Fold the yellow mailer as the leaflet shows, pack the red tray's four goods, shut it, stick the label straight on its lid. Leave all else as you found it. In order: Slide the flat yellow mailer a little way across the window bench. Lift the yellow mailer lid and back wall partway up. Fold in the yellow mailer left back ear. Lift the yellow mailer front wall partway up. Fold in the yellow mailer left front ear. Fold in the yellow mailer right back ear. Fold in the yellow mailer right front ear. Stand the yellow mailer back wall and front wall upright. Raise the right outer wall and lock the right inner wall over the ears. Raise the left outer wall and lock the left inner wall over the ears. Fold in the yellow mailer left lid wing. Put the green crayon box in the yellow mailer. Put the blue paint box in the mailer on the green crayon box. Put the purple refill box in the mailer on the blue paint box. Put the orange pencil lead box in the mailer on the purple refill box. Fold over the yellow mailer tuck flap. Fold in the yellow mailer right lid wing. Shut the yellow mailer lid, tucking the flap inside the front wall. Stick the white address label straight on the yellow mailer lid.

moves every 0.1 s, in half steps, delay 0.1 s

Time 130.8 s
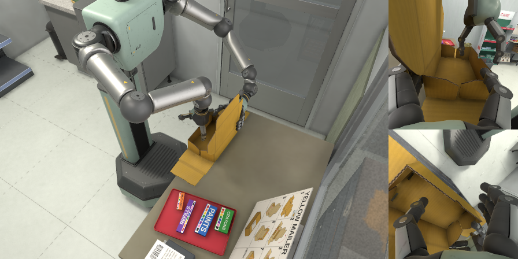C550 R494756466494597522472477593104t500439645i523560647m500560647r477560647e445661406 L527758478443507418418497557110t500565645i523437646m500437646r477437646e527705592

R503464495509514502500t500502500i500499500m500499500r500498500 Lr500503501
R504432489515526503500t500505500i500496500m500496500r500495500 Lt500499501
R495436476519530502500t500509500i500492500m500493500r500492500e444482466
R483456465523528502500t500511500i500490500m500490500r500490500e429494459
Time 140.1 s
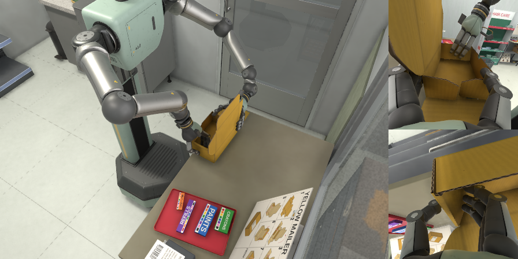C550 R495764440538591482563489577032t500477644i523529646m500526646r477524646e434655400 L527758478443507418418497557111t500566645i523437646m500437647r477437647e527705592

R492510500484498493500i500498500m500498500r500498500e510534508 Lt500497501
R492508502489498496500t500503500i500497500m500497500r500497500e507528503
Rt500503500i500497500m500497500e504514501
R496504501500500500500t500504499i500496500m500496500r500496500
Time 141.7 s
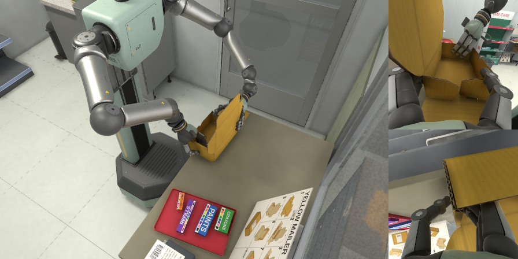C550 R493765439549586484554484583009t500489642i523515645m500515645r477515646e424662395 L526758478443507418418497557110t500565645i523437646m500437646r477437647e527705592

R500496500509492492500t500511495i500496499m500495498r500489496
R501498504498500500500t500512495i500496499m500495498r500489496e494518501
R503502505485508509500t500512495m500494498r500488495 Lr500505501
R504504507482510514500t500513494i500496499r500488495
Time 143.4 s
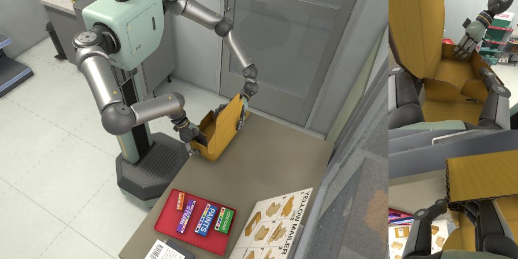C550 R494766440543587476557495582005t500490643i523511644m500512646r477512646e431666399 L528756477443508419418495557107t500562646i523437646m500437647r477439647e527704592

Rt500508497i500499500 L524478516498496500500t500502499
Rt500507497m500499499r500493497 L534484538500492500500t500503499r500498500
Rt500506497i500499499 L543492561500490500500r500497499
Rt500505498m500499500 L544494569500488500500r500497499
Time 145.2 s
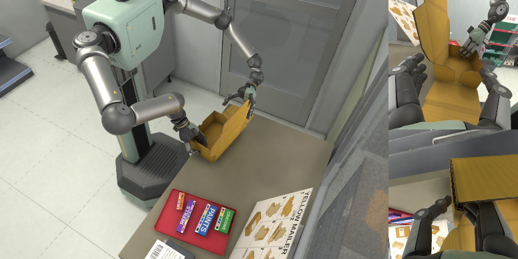C550 R494766440543587475557495582006t500490644i523513645m500513646r477512646e431666399 L540751490449508414414496551109t500564645i523437646m500437647r477437647e527700602

L485480538485508466500t500490500i500510500m500509500r500509500
L485480536485508466500t500491500i500511500m500510500r500511500
L484480534485508468500t500493500i500511500m500511500r500511500
L484480532483508469500t500494500i500511500m500511500r500511500
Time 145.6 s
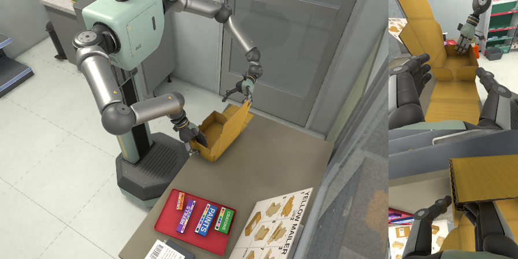C550 R494766440543587475557495582006t500490644i523513645m500513646r477512646e431666399 L537748498447511416419523554089t500555645i523448646m500448647r477448647e527695610

L482482522483508467500t500494500i500511500m500511500r500511500
L479484508485506466500t500493500i500512501m500511500r500511500
L471486489485506468500t500492500i500512501m500512500r500512500e504482507
L466488474483504469500t500491500i500512500m500512500r500512500e506490499
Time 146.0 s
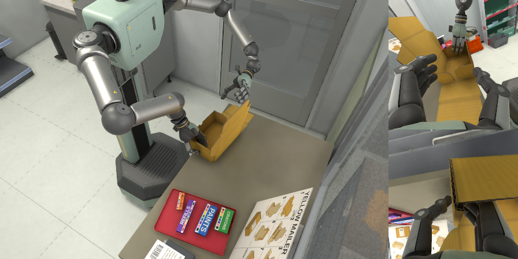C550 R494766440543587475557495582006t500490644i523513645m500513646r477512646e431666399 L533744502446515417431548554070t500548645i523462647m500461647r477461647e527690616

L465488460483502469500t500491500i500512500m500512500r500512500
Ri500496498m500499500 L464490454483502469500t500491500i500506500m500507500r500510500
L462490453483504467500t500490500i500506500m500505500r500505500
L462490453483502467500t500489500m500504500r500504500
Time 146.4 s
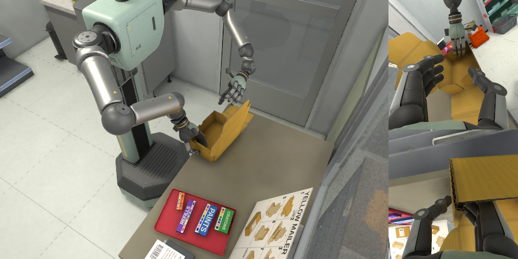C550 R494766440543587475557495582006t500490644i523513645m500513646r477512646e431666399 L526742493447517417447570548048t500539645i523474647m500473647r477474647e528689615

L462490455483502469500t500488500
L460490453483502469500t500496499i500503499m500503499r500504499
L464490452483502467500t500486496i500508498m500508498r500508498
L466492454485502466500t500497500i500500499m500501500r500499500
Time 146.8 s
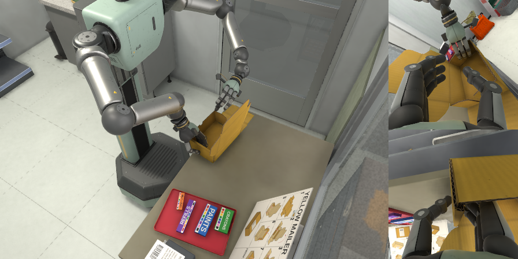C550 R494766440543587475557495582006t500490644i523513645m500513646r477512646e431666399 L518740482450519415467586538034t500528645i523478647m500477646r477478646e529690611

L470494453485502468500t500494499i500502500m500502500r500501500
L474496450485500468500t500501501i500496501m500497501r500496501e509506465
L478498449486500470500
L480500449486500470500
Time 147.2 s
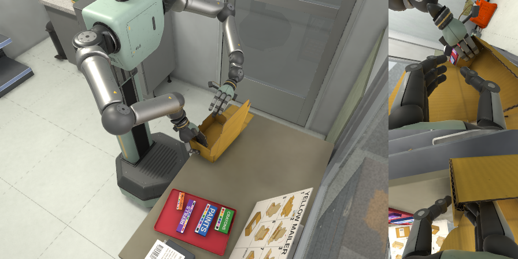C550 R494766440543587475557495582006t500490644i523513645m500513646r477512646e431666399 L512740471454521414491596528027t500523644i523479646m500479646r477479646e530692605

L482502449486498470500
R498498500 L483502448486498470500
L484502450488500470500
L483500448488500470500
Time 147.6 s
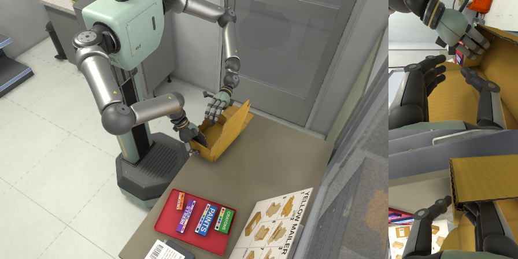C550 R493766439543587475557495582006t500490644i523513645m500513647r477512646e431666399 L508741459459521412513598517029t500524645i523477647m500478647r477477647e531695596

L483502446486498472500
L480506443487498474500e502512447
L476510433493500483500e499516433
L472516424496500493500e490522422
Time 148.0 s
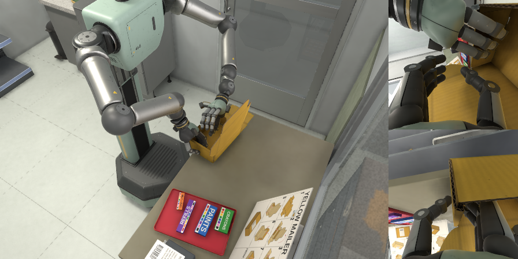C550 R493766439543587475557495582006t500490644i523513645m500513647r477512646e431666399 L505742446463521409533594508029t500524645i523477647m500478647r477477647e531698586

L477522435
L480528453
L489530478
L495532497
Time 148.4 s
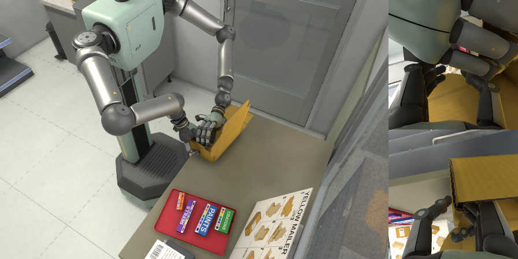C550 R493766439543587475557495582006t500490644i523513645m500513647r477512646e431666399 L500747433463521409534594507029t500524645i523477647m500478647r477477647e529703572

L501534506
L500538508t500504501
L497534507t500510503
Lt500516504
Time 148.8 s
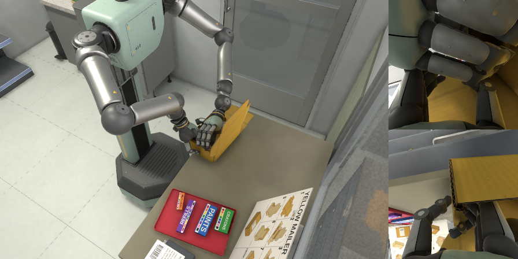C550 R493766439543587475557495582006t500489644i523513645m500513647r477512646e431666399 L501751433464519409535594506016t500511641i523477647m500478647r477477647e527706570

Lt500521506
Lt500524506
Lt500527506
Rt500504499r500493498 Lt500530506
L495524507504500501500t500532506
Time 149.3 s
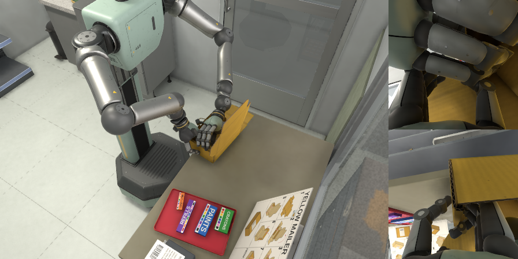C550 R493766439543587475557495582006t500489644i523513645m500513647r477512646e431666399 L501752433464520409535593506016t500511641i523477647m500478647r477477647e527706570

Lt500534506
Lt500536505
Rt500505498m500496498r500494497 Lt500537505
L497532507t500538504
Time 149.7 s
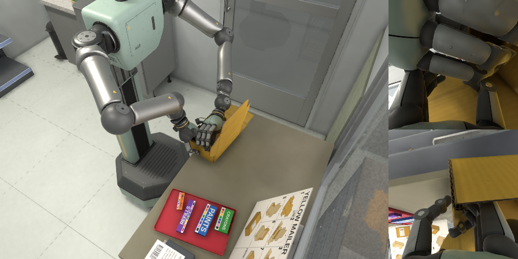C550 R493766439543587475557495582007t500489644i523513645m500513647r477511647e431666399 L501751433464520409536593506020t500516642i523477647m500478647r477477647e527705570

L497538507t500539503
L499542506t500539502
Lt500540502
Rt500506498m500498499
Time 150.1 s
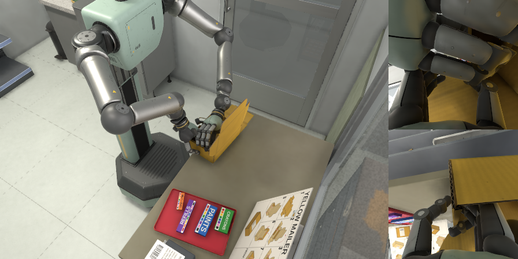C550 R493766439543587475557495582006t500489644i523513645m500512646r477511647e431666399 L500751433464519409536593506023t500518643i523477647m500478647r477477647e527705570

Lt500540502
Lt500541502
hold
Lt500542502
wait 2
L500546508t500542502
L500550508
Lt500543502
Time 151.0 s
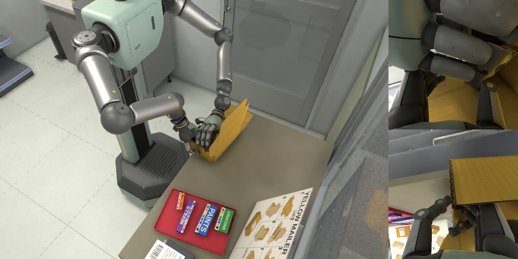C550 R493766439543587475557495582006t500489644i523513645m500512646r477511647e431666399 L500751433464519409536593505023t500518643i523477647m500478647r477477647e527705570

Rm500499500r500494497
hold
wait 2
Rt500503499i500498499m500499500r500497499 L500510510t500545502i500498500m500498500r500498500
Rt500501500i500501500m500500499r500500501 L500470512t500549500i500495500m500494500r500495500
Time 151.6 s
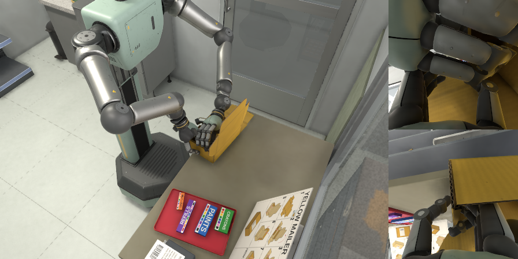C550 R493766440543587475557496582006t500489644i523513645m500513646r477511646e431666399 L500751433464519409536593505023t500518643i523477647m500478647r477477647e527706570

Rt500499500m500501500r500501500 L502440512t500546497i500492500m500491500r500492500e520470520
L506426519t500536494i500490500m500489500r500490500e524462526
Rt500498500i500501500m500501500r500499499 L517446552t500520494i500492500r500492500e519468553
Rt500498500r500499499 L526478587498500502500t500487501e510478580
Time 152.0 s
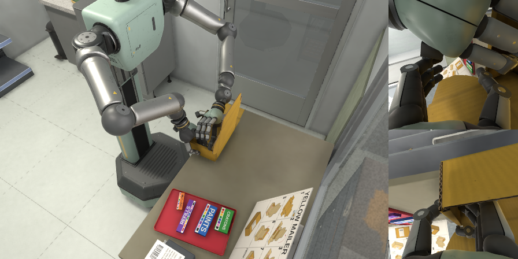C550 R494766439543587475557495582009t500487645i523514645m500514646r477515648e431666399 L501739435464522409535593508075t500562645i523470647m500469647r477470647e531700574

Rt500494500i500505500m500505500r500503499 L535498603497500505500t500473502e502482591
Rt500488500i500510501m500508500r500509499 L537504603497500507500t500472502e495484589
Rt500486500i500513501m500511500r500512499 L536510597498500509500r500499500e492484581
Rt500487500i500514501m500512500r500512500 L538512596498500509500
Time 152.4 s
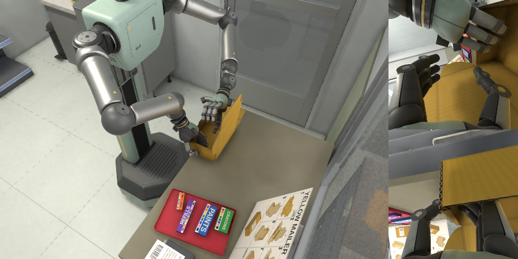C550 R493765440543587475557495582019t500482645i523519645m500518646r477518646e431666399 L509737456464520409532594508064t500547645i523465647m500465647r477465647e532695594

R503498504502504508500t500488500i500514501m500512500r500511500 L538512596498500509500
R506496511506506517500i500509500m500508500 L538512598498500509500
R509494515507506523500i500504500 L538514598498500511500
R509494513507506523500i500501500 L537518594498500511500t500499500
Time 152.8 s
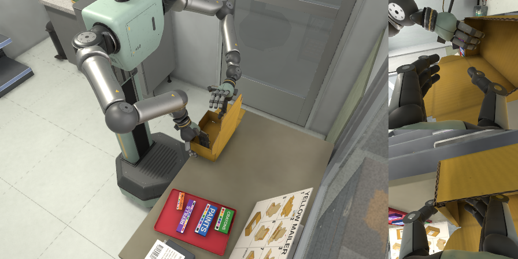C550 R494765440537590476559497581046t500468645i523534646m500532646r477531646e435665400 L517740477463516408525597507056t500538645i523465647m500465647r477465647e528691611

R508496509509506523500i500498500 L537526593498498509500
R505498507509506523500 L537534591500496508500
R505500505511504524500 L534540587500496510500e484492530
R506504501515502524500 L533544585498494511500
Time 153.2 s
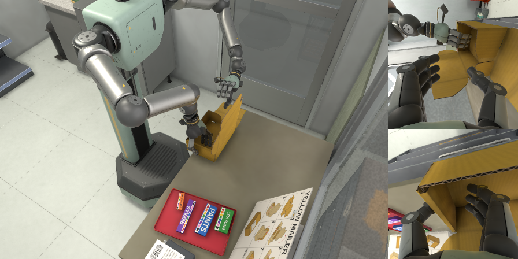C550 R496765443519596480563503578050t500466645i523534646m500533646r477532646e442663405 L526745498464512408518598506055t500538645i523465647m500465647r477465647e523688624

R505510497517502523500 L535546583500494508500
R503514495517500523500e517504513 L533546583500494510500
R503516495514500518500e515504511 L535546585500494510500
R502520498510500508500 L533544581500494508500
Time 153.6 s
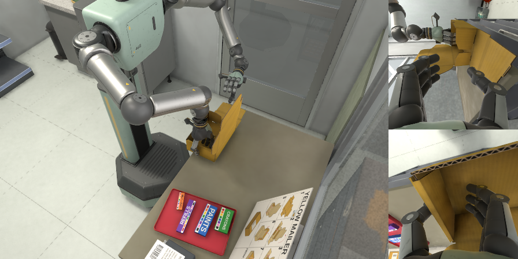C550 R497767443501600492563506578050t500465645i523534646m500533646r477533646e446663407 L534755517467509406510599506055t500538645i523465647m500465647r477465647e519688629

R498524498505500503500 L518526549499496506500
R496522499 L503508514500498502500
R495522497 L497500496
Rr500502501
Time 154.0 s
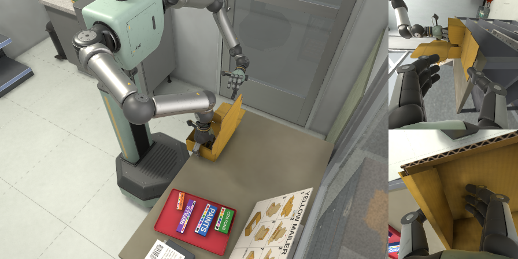C550 R498769443498600497563504578049t500465645i523532645m500531645r477531645e446665407 L539761529470508405505600506055t500538645i523465647m500465647r477465647e516690630

Rt500501500i500502502m500503502r500503502
hold
Rt500502500m500504502r500504502
Ri500503502r500505502
Rm500505502 L499498496
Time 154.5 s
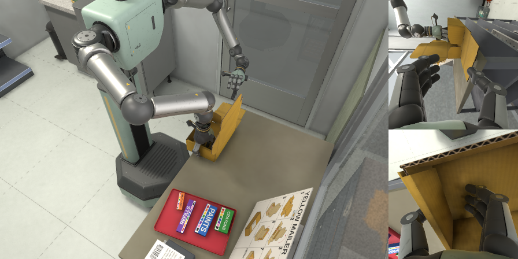C550 R498769443498600498563502578049t500464645i523531646m500531646r477531646e445665407 L539761529470508405505600507055t500538645i523465647m500465647r477465647e516691630

Ri500504502r500506502 L501498494
Rt500502500m500506502
Ri500504502r500506502
Rt500502500m500506502r500507502
Rt500502500i500504502
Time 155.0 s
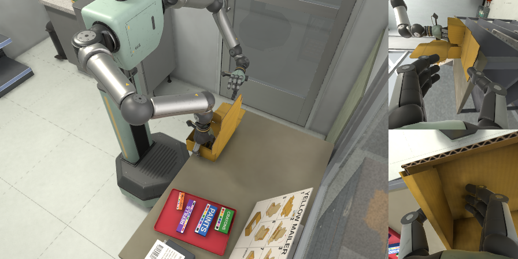C550 R498769443499600498563502578049t500465645i523532646m500531646r477531646e445665407 L539761528470508405505600507055t500538645i523465647m500465647r477465647e517691629

Rm500507502r500507502 L489514506500496500500
Rt500502500i500504502 L466546523500486502500
Ri500505502r500508502 L448570535499480504500
Rm500507502 L447574531499480504500
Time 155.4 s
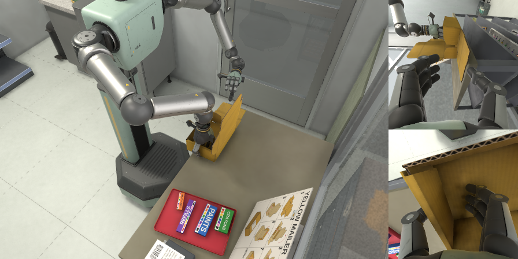C550 R498769443498600499563502578049t500465645i523532646m500532646r477532646e445665407 L534768532476508403504600507055t500538645i523465647m500465647r477465647e514693631

R496522499m500507502 L459570518501484504500
Rm500507502r500508502 L467570507500486502500
L474562495500490500500
L478552484500494500500
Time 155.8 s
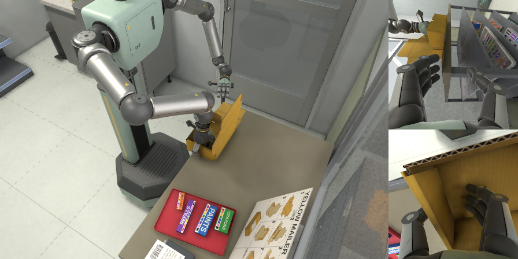C550 R498769443499600498563502578049t500466645i523533647m500532647r477532647e445665407 L526783535487507401501600507055t500538645i523465647m500465647r477465647e506703631

Rt500501500m500508502 L482538471502496502500
Rr500509502 L483518455
L486496452500498500500
L488474462e516488499
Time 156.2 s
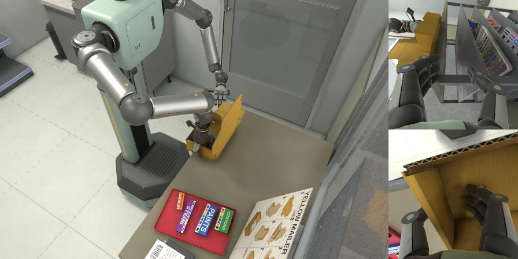C550 R498769443499600498563502578049t500466645i523533647m500532647r477532647e445665407 L522790528490507401500600507055t500538645i523465647m500465647r477465647e503711626

Rm500508501r500509501 L493456475502502500500
L497442486502506498500
L498436490501512496500
Rt500500499 L497438486502522491500
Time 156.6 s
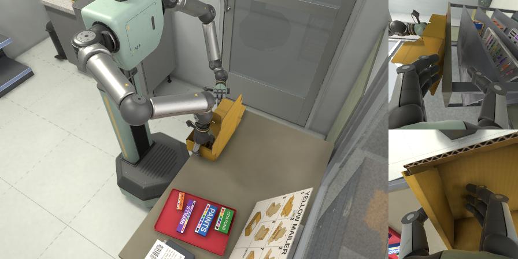C550 R498769442499600499563502578049t500466645i523533647m500533647r477533647e445665407 L521780523487508401502600508055t500538645i523465647m500465647r477465647e507705628

Rm500508501r500509501 L498444482502530487500
L498454480502534487500
L500464480502534487500
Rt500500501 L499466476501534485500r500498500
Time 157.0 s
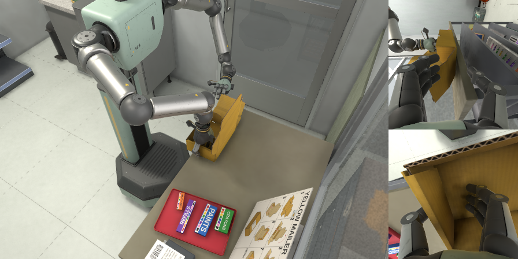C550 R498769442498600499563502578050t500466644i523533647m500533646r477533646e445665407 L520769520467511406512599507055t500538645i523465647m500465647r477465647e515695628

Rr500509502 L499470476504534487500
Rm500509502 L497474476504536487500
Rr500510502 L499478476504536487500
L503480473505532487500r500498500
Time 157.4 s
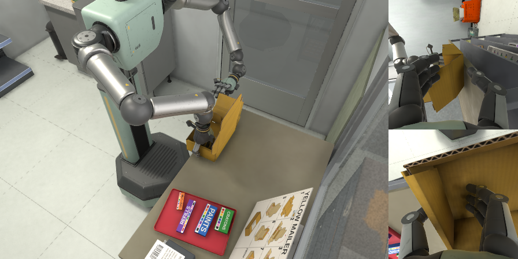C550 R498769443498600498563502578050t500465645i523533647m500533647r477533646e445665407 L519763515445516418523597504055t500538645i523465647m500465647r477465646e524689621

L512482469504524489500
L527486462503514495500
Ri500504501 L534486456
Rm500509501 L529486453504498499500
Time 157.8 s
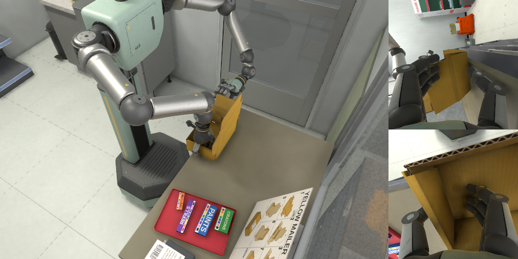C550 R498769442499600498563502578050t500465645i523533647m500533647r477533647e445665407 L523759508434522428529596502055t500538645i523465647m500465647r477464646e531685610

L517486454506494501500
L503482454509490504500
L493480456511486504500r500498501
L489480457513484504500e500494508
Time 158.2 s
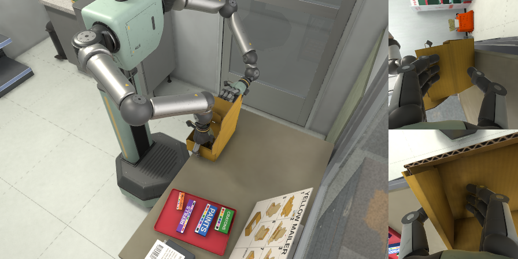C550 R498769442499600498563502578050t500465645i523534646m500533646r477533647e445665407 L526756498438524425527596509055t500538645i523465647m500465647r477464646e533686605

L488484460515484501500
R496522501495500505500 L486488462520484496500
L485490464527482493500
L483494467529482492500r500501500
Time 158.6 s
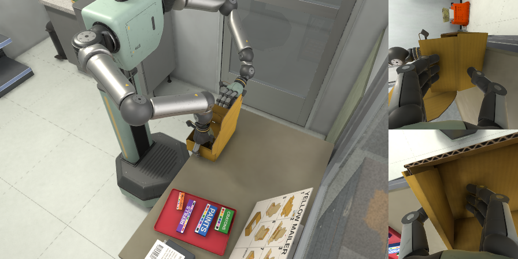C550 R498769442499600498563502578050t500465645i523534646m500533646r477533647e445665407 L524753490448535422526593525055t500538645i523465647m500465647r477463647e533684607

L484498471530486488500
L487500474531490483500
Ri500503502m500508502 L490502480533494481500
L489504484533498481500
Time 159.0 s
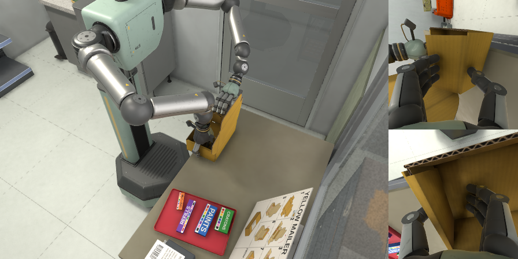C550 R498769442498600498563503578050t500465645i523534646m500533646r477533647e445665407 L521753484460557428532582548055t500538645i523466646m500465647r477464647e535679605

L491504485525500485500i500498500
L494502489515500493500t500499500
Ri500503501r500510501
hold
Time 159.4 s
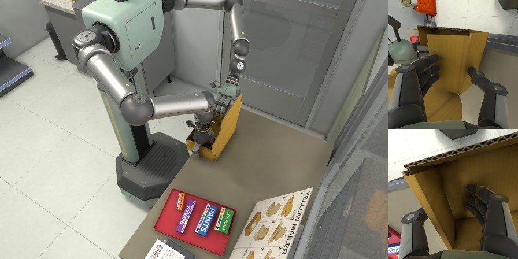C550 R498769442498600498563502578050t500465645i523533647m500533647r477533647e445665407 L520753483466571438538570560056t500538645i523465646m500465647r477464647e538675598

Lt500498500i500499501
L497506495505498497500t500500501i500502501m500503500r500504500
L496510493516494489500i500504501m500505500r500505500e510484469
Rm500508501r500508501 L496514493525492483500i500505500m500505500r500505500
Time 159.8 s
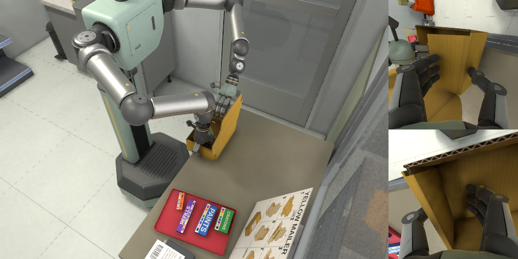C550 R498769443498600498563503578050t500465645i523533647m500533647r477535647e445665407 L520754483469574440539567563054t500538645i523464647m500466647r477466647e539675597

L496518493529490480500t500501500m500505500r500506500
Rr500507501 L497520495529488480500i500506500m500505500r500506500
Rr500506502 L498518498526486478500m500505500r500506500
L498518500524484475500i500506500m500505500r500506500
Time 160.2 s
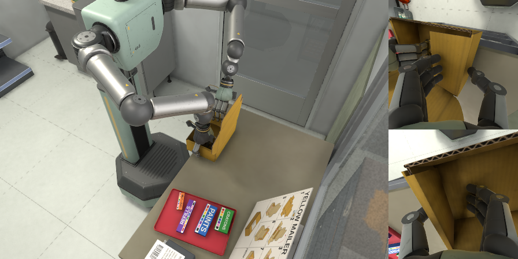C550 R498769442498600498563502578050t500465645i523534646m500533646r477535646e445665407 L520757482485588455542547578049t500539645i523468647m500471647r477473647e541670586

Rr500505502 L498520500519484474500i500500499m500499500r500506500
L498520502517488472500m500499500r500506500
Rr500504502 L496522503514490471500t500496499i500503499m500503499r500503499
Ri500502502 L495524505512494469500t500494499i500504500m500505499r500504499
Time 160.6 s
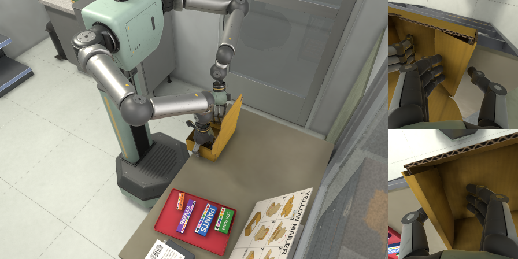C550 R498769442499600498563502578051t500465645i523533646m500534646r477535647e445665407 L520761482509594467541527587048t500539645i523470646m500472647r477477647e542669572

Rr500504502 L495524505510496469500i500504500r500503499
Rm500507502r500504502 L495522507509498472500t500495499i500503500m500503499r500503499
Rr500504502 L495520507505500474500t500496500i500503500m500503500r500503500e487506447
Rt500500499i500503501 L495518507502502477500i500503500m500503500r500503500e487506458
